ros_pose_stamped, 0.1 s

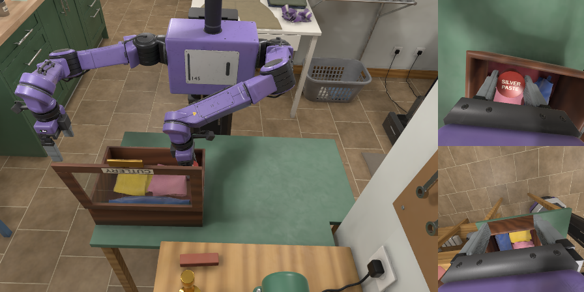R 493 -446 224, 0 0 -100, -100 -1 0, 92. L 466 -58 96, 0 18 -98, 100 1 0, 53. Base. Camera 1131 8 931, -68 2 -73, -1 100 4
right_pose: {position: {x: 0.4934, y: -0.4463, z: 0.2243}, orientation: {x: 0.711, y: -0.703, z: 0.001, w: 0.001}}
right_gripper: {position: 0.0924}
left_pose: {position: {x: 0.4665, y: -0.0579, z: 0.0964}, orientation: {x: -0.700, y: -0.708, z: -0.063, w: 0.064}}
left_gripper: {position: 0.0531}
base: {forward: 0.0000, left: 0.0000, turn_left: 0.000}

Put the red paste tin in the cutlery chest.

right_pose: {position: {x: 0.4934, y: -0.4466, z: 0.2241}, orientation: {x: 0.711, y: -0.703, z: 0.001, w: 0.001}}
left_pose: {position: {x: 0.4664, y: -0.0583, z: 0.0815}, orientation: {x: -0.700, y: -0.708, z: -0.063, w: 0.063}}
left_gripper: {position: 0.0484}
